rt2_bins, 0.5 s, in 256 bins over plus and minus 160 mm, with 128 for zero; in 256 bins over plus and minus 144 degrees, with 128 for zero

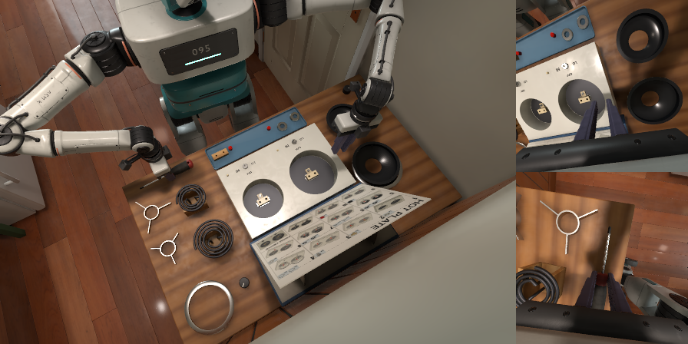R 263 -230 815, 0 0 -100, -99 -12 0, 25. L 432 328 923, 5 -16 -99, 4 99 -16, 22. Base. Camera 752 -65 1809, -35 12 -93, 36 93 -1

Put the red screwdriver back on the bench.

0 128 128 127 128 128 128 255 135 188 72 140 129 102 212 128 128 128
